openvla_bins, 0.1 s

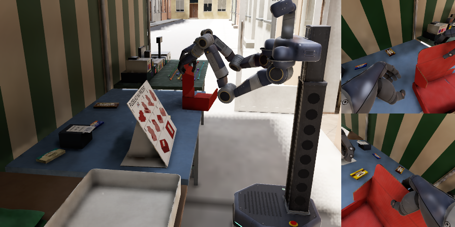R 106 -319 2027, -9 99 6, -99 -8 -13, 20, tips 19 30 124, 19 68 125, 4 62 124, -13 61 120, -28 63 109. L 104 -250 1808, 14 69 71, 96 8 -26, 35, tips 15 -23 124, 21 -72 125, 4 -73 125, -12 -74 122, -27 -76 109. Base. Camera 1398, -1 -95 -31

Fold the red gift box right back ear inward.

128 121 128 127 134 123 174 127 121 128 128 135 128 128 134 128 128 135 129 128 135 127 124 115 124 120 129 131 97 128 128 128 128 128 128 128 128 128 128 128 128 128 128 128 128 128 128
